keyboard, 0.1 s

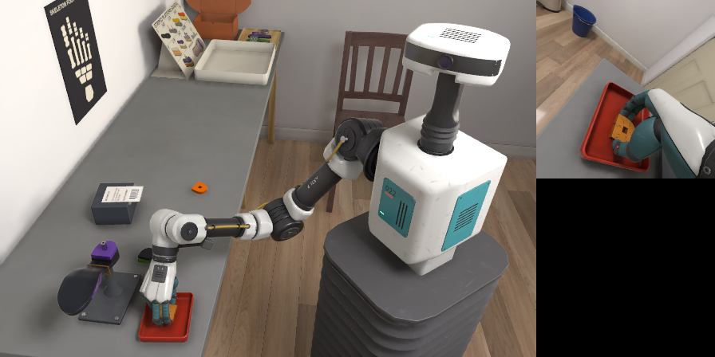R -229 959 709, 0 100 0, -16 0 -99, 41, tips 15 18 124, 24 74 126, 6 74 126, -10 42 56, -22 41 51. Base. Camera 979, 1 60 80, 100 -2 0

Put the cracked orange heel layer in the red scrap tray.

> r1 x14 thumb 0 -7 1 index 0 2 1 middle 0 3 1
